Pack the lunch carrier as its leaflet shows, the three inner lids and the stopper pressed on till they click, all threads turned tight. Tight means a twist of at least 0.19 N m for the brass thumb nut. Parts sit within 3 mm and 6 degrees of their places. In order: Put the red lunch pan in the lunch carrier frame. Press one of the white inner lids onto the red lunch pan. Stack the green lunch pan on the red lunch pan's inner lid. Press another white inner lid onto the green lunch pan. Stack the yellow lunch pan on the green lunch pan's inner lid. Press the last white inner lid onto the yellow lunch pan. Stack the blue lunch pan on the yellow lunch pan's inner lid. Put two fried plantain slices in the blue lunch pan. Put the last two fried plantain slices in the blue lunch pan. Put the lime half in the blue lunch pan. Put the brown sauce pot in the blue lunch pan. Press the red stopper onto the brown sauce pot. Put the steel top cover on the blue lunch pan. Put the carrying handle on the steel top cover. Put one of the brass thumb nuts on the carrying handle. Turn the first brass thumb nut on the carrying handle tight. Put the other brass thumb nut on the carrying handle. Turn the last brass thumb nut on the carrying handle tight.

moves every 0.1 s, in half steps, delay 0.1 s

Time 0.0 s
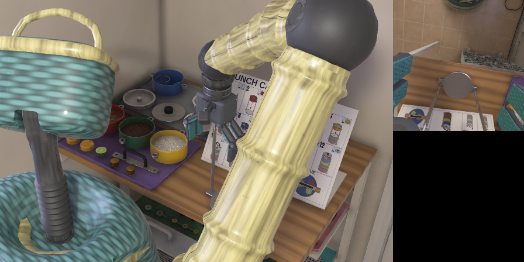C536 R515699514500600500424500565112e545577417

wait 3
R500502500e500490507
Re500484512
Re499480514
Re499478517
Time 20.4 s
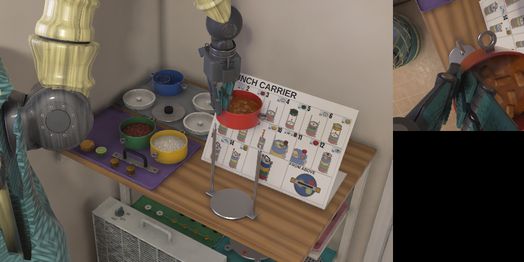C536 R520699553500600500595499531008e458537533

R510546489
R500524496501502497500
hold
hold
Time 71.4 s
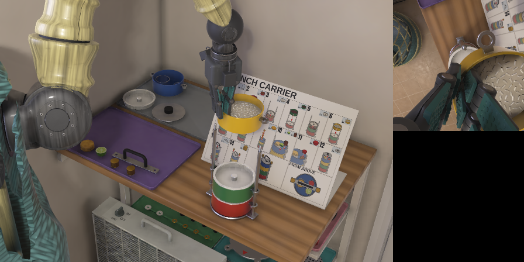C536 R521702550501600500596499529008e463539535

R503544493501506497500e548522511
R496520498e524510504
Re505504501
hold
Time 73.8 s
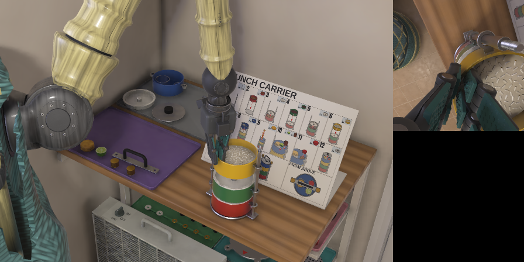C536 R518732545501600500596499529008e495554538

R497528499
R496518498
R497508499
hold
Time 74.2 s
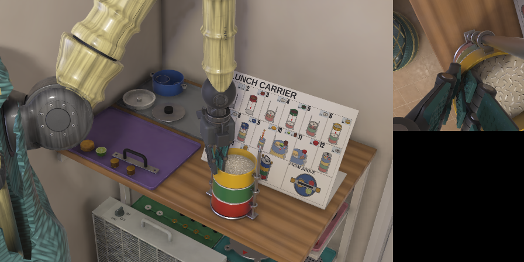C536 R518738545502600500596498529008e505561539

hold
hold
R499502498500500500514
hold
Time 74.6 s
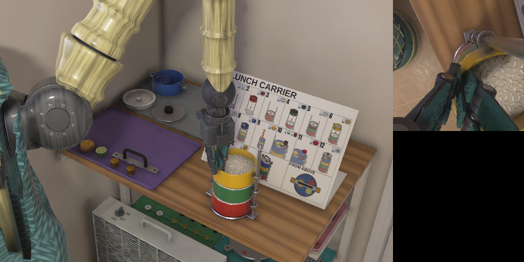C536 R518739545501600500596499529008e504561539

hold
hold
hold
hold
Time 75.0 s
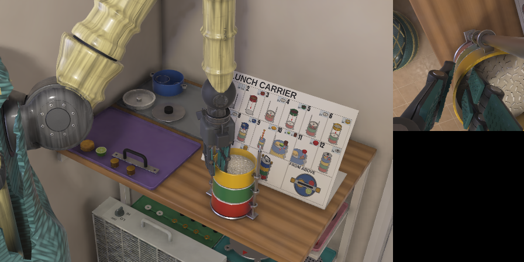C536 R518739545501600500596499529022e505561539

hold
hold
R500478500
R498452501
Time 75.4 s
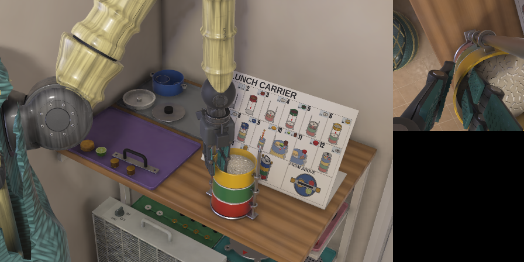C536 R518739545501600500596499529022e505561539

R496422500
R494404501
R489392509500496500500
R482394525500492500500e367440489
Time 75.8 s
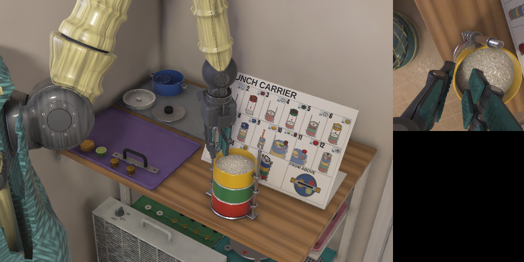C536 R518721546502600500596498529022e488549537

R470412555500484500500e374458501
R460440585498474501500
R449470605498468501500
R441490619501464502505
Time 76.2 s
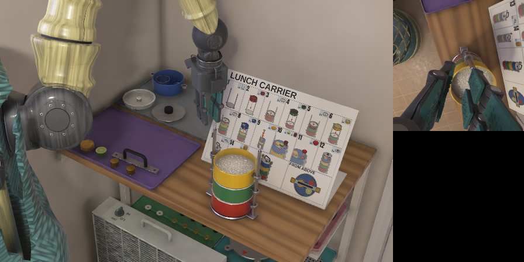C536 R511704559502600500590498543022e460539538

R438506621501462502500
R438518619501462502508
R438530619501464502500
R438536621501464502506
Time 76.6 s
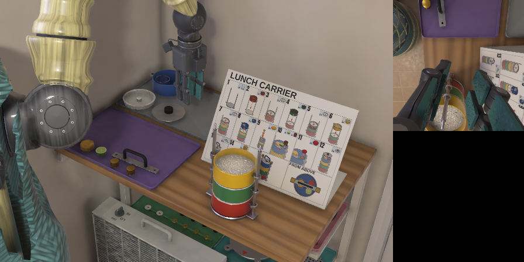C536 R498706585501600500575499566032e448543548

R438540619501464502500
R439542616501464502505e496544559
R441544615503464501500
R442546614503464501504
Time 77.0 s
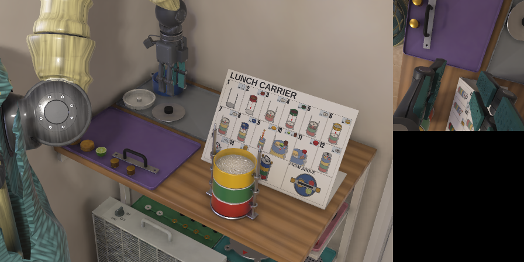C536 R486715610501600499555500583043e443552562

R441550615501466502500
R441552615501466502505
R441554612504466502500
R441556612504466502505
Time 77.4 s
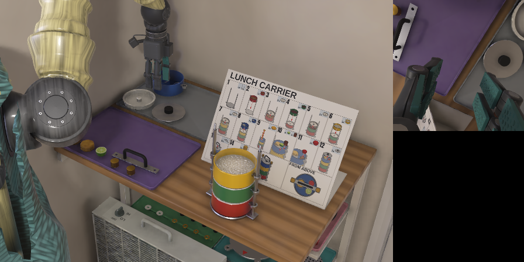C536 R473725635501600499532501595053e439565576

R443558611503466501500
R443558611503466501500
R442560609501466502500
R444560608501466502500
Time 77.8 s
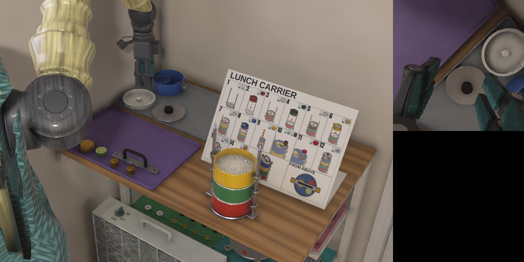C536 R462738658500600500507500600058e435581589

R449556598503468501500
R455550585503474501503
R466538564503480501503
R477524544503486501503
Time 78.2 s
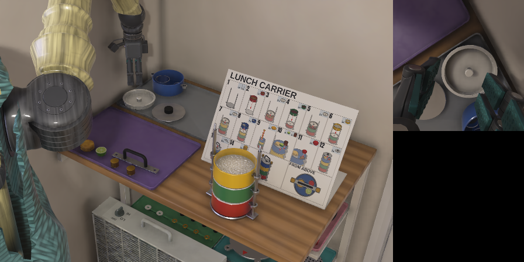C536 R452749678500600499486501599061e431600600

R489512521
R496504505
hold
R500498500
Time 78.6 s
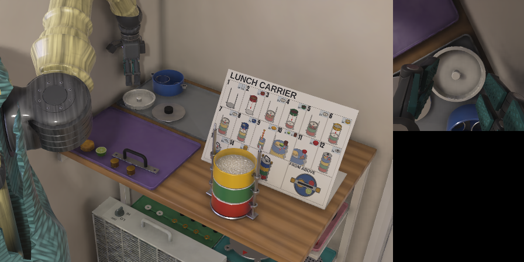C536 R450751683500600500481500598061e430605602

hold
hold
hold
R508518502500500500486
R518540503500500500471
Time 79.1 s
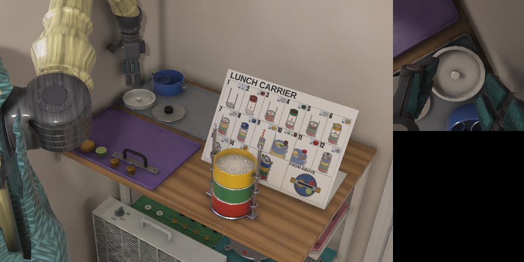C536 R450752683500600500481500598061e431605602

R524558504
R525564506500500500481
R517560501
R507550500
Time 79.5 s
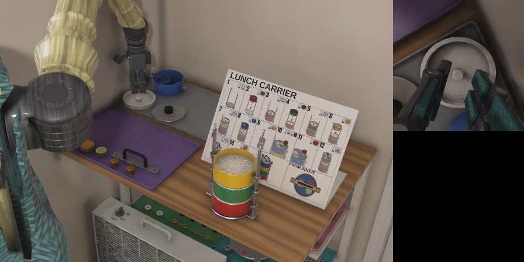C536 R455766684500600499481501598030e435617606

R500542500
R499538498
R499522498
hold
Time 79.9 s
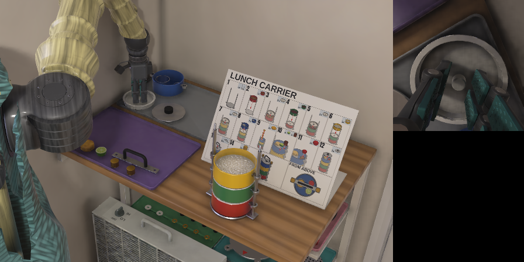C536 R455774684500600499481501598030e435624608

hold
R499498498503500501469
hold
R500500500500500500500
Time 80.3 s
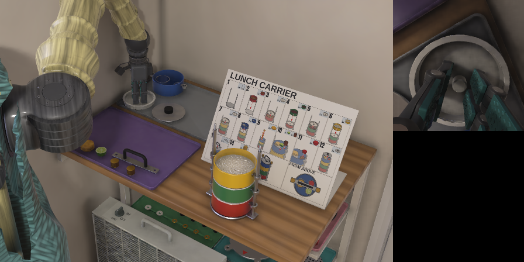C536 R455773684500600501481499598016e436624608

hold
hold
hold
R501478497
R503454493500502500500
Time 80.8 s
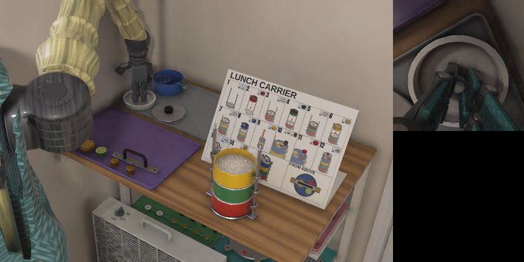C536 R455774684500600500481500598013e436624608

R511430479500512500500
R520414460500520500500
R534408440500530500500
R544410425497538499500
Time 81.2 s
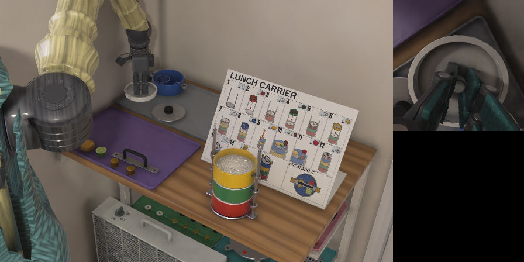C536 R458760679500600501489499599013e436610604

R549416415497544499500
R553420410497548499500e510408450
R555426404497550499500e511414449
R556432403498550501500e505422450
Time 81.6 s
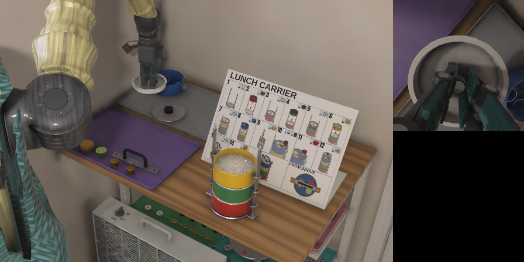C536 R468742662500600501521499598013e438588594

R557436401498550501500e501428451
R557438401497552499500e502434450
R559442400497552499500e500438449
R559444397497554499500e499444452
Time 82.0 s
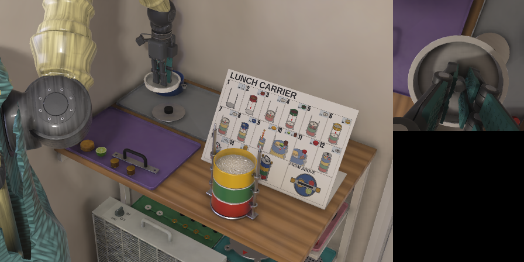C536 R481727638500600501559499580013e440569579

R561446396497554499500e499448452
R560450394498554501500e500454453
R560454394498554501500e499458456
R562454393497556499500e499462459
